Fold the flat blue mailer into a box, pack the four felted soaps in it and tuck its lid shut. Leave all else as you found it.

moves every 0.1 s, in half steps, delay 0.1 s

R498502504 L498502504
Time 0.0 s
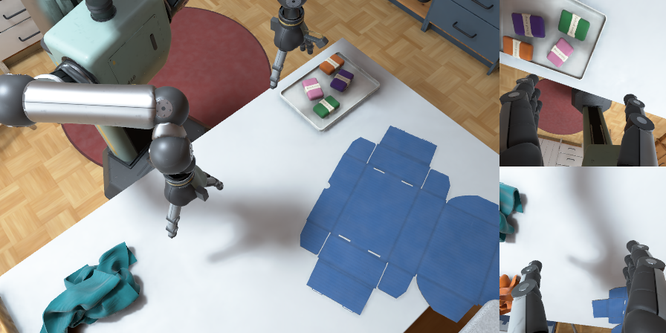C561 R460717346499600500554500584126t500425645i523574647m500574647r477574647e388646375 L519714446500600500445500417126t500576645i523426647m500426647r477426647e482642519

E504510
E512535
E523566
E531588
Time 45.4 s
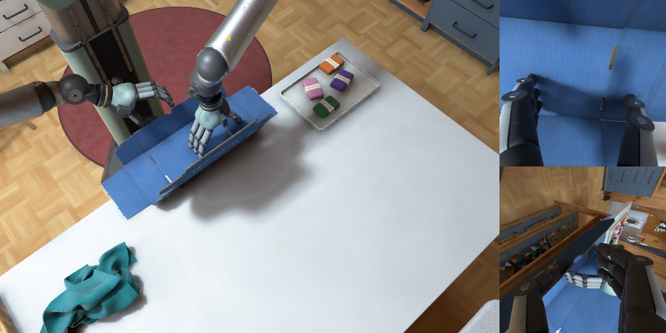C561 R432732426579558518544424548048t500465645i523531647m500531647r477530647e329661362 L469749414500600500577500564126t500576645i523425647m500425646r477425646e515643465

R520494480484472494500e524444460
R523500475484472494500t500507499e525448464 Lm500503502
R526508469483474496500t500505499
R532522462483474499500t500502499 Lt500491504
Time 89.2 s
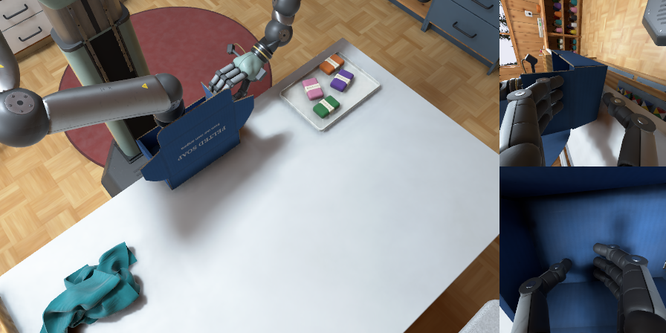C561 R446748396500600500578500562032t500474645i523525647m500524647r477524646e396638359 L473736436432545442535589528062t500541645i523464647m500461647r477461647e524641531

L476494482508502494500t500487498i500505500m500506500r500507499
L479498485514500483500t500499500i500497501m500501500r500501500
L483502489519500477500
L488508493523500472500i500492501
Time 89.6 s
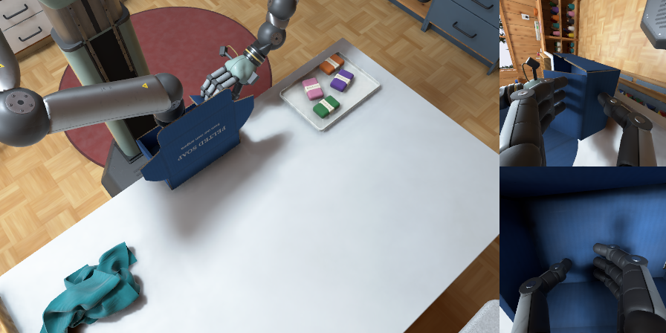C561 R446748396500600500578500562032t500474645i523525647m500524647r477524646e396638359 L467734431434553447541584534050t500533644i523468646m500466646r477466646e525639527

L493510496523500470500
Ri500495500 L494512498522500471500t500499500i500499500m500500501r500501500
L494514498523500472500t500495499i500504500m500502500r500503500e513496422
Rr500499500 L494516498524500471500t500490499i500507500m500505500r500505500
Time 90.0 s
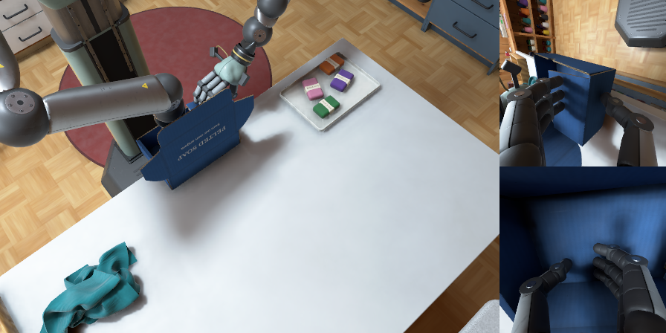C561 R446748396500600500578500562031t500475645i523525647m500523646r477524647e397638359 L465735430447573458557568546055t500537645i523462647m500464647r477464647e527637520

L494518498523500470500t500494500i500504500m500503500r500503500
L496518499520500473500t500495500i500504500m500503500r500503500
L497518500518500479500t500496500i500504500m500504500r500504500
Ri500494500 L499516502514500483500i500504500
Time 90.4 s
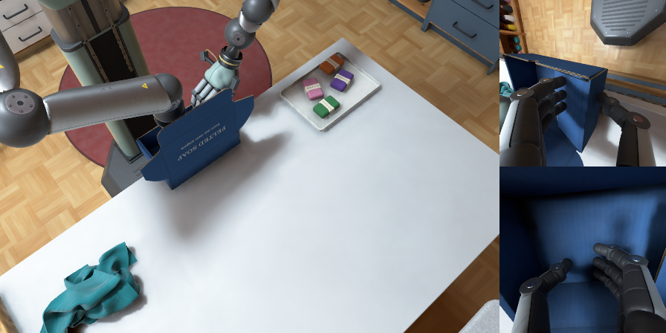C561 R446748396500600500578500562031t500475645i523525647m500523646r477524646e397638359 L464738429463588470569547555045t500530644i523467647m500467647r477467646e528637506

Rm500500501 L500516503512500486500t500496500i500504500m500504500r500504500
Rt500503499 L500516503512500486500t500496499i500504499m500504499r500504499
L500516503512500486500
Ri500494500m500501500 L500516503512500486500i500502500
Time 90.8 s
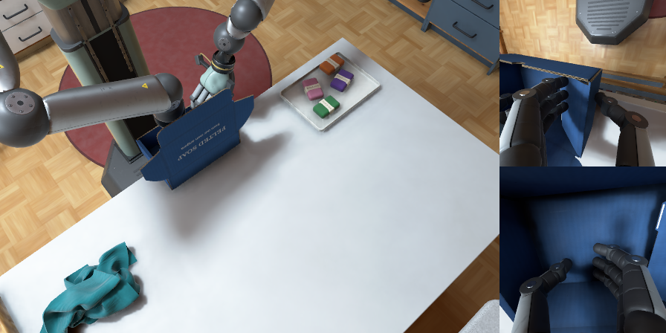C561 R446748396500600500578500562030t500475645i523525647m500523647r477524646e397638359 L464740429472593477573536559039t500527644i523470646m500470646r477471646e528638499

L502518504510500488500t500497499i500503500m500503500r500503500
Rm500503500 L502516504510500488500t500498500
Rt500502500r500501500 L502516504510500488500t500498500
L503516505510500488500t500498500
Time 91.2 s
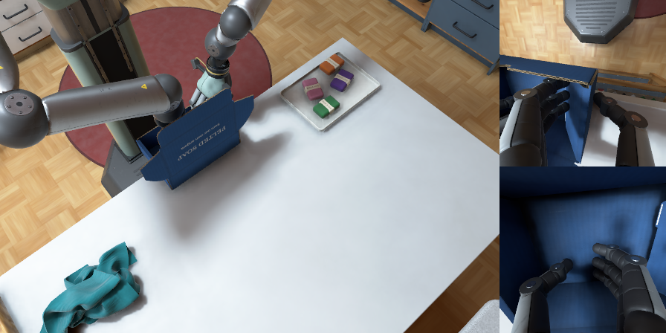C561 R446748396500600501578499562029t500475644i523524647m500522646r477523646e396638359 L465743429481597484575525561035t500525643i523472646m500473646r477473646e526638490

Rm500502501 L503516505510500488500t500498500i500502500m500502500r500502500e482498435
Rt500501500 L503516505510500488500t500498500i500503500
L502516504510500488500t500497500i500503500m500503500r500503500
Ri500495500 L503514505509500489500t500496500i500504500m500504500r500504500
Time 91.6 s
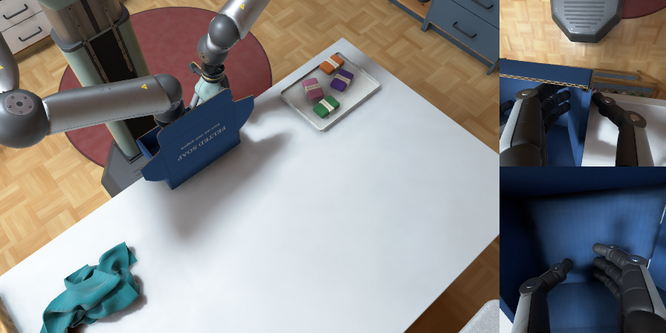C561 R446748396500600501578499562031t500475644i523524647m500524646r477524646e396638359 L465745430490599491577513562032t500523644i523474646m500474646r477474646e523638480

Rt500501501 L502508504505500494500t500496499i500504500m500504500r500504500
Lt500495499i500505500m500505500r500505500
Rt500500501 L502504504t500494498i500505499m500505499r500505499
Lt500494498i500506499m500506499r500506499
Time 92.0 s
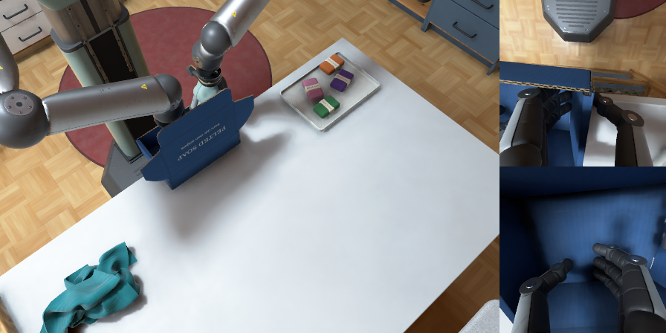C561 R446748396500600501578499562031t500476645i523524647m500524647r477524646e397638359 L465746430494600495578507563025t500519643i523477646m500477646r477477646e521639475

Lt500493498i500506499m500506499r500506499
Lt500492498i500507499m500507499r500507499
Rt500499501
L503502505t500490497i500507498m500507498r500508498
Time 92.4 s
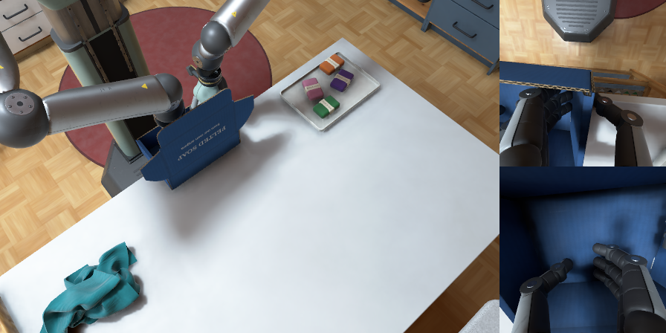C561 R446748396500600500578500562031t500476645i523524647m500524647r477524646e397638359 L465746430494600495578507563022t500518643i523478646m500478646r477478646e522639475

Lt500489496i500508498m500508498r500508498
L503502505t500488496r500509498
Li500509498m500509498
Rt500498500 L503500505t500487495i500510497r500510497
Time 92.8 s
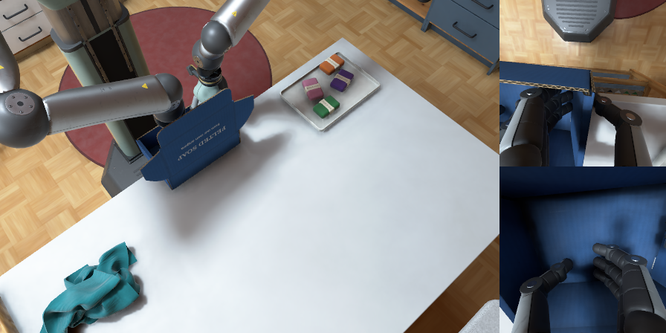C561 R446748396500600500578500562031t500475645i523524647m500524647r477524646e397638359 L466746430494600495578507563021t500517643i523478646m500478646r477478646e522639476

L505500507m500510497
L505500507t500486494r500511497
Rt500498501i500496500
Rm500502501 L505498507t500485493i500512496m500512496r500512496
